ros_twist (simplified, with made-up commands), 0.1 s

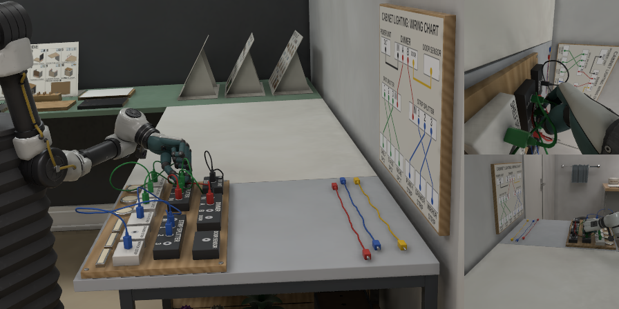R 347 -377 876, -58 -55 -60, 66 -75 5, 0, tips 12 38 123, 16 58 126, 7 45 63, -10 43 56, -22 42 51. Base. Camera -978 -1356 1363, 82 51 -25, 51 -86 -6

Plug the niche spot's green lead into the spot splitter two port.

twist: {linear: {x: 0.001, y: 0.003, z: -0.021}, angular: {x: 0.00, y: 0.00, z: 0.00}}
gripper: {position: 0.000}
thumb: {thumb_x: 0.000, thumb_y: 0.000, thumb_z: 0.000}
index: {index_x: 0.000, index_y: 0.000, index_z: 0.000}
middle: {middle_x: 0.000, middle_y: 0.000, middle_z: 0.000}
ring: {ring_x: 0.000, ring_y: 0.000, ring_z: 0.000}
little: {little_x: 0.000, little_y: 0.000, little_z: 0.000}
cmd_vel: {linear: {x: 0.000, y: 0.000}, angular: {z: 0.00}}
